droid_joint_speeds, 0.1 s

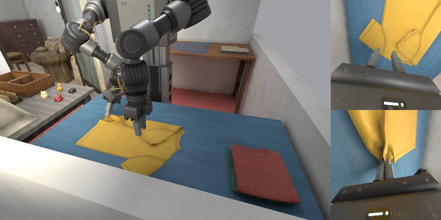R joints 77 -12 -137 105 -78 -59 131, 453 -48 26, 67 3 -74, 74 3 67, 3. L joints 94 19 -119 67 -65 14 52, 628 246 142, 0 0 -100, -100 -5 0, 32. Torso joints 773. Base. Camera 1040 496 527, -79 -29 -54, -34 94 -1

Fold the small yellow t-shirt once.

[-0.03, -0.01, -0.01, -0.01, -0.02, -0.02, 0.03, 1.00, 0.00, 0.00, 0.00, 0.00, 0.00, 0.00, 0.00, 0.71, 0.000, 0.000, 0.000, 0.00]
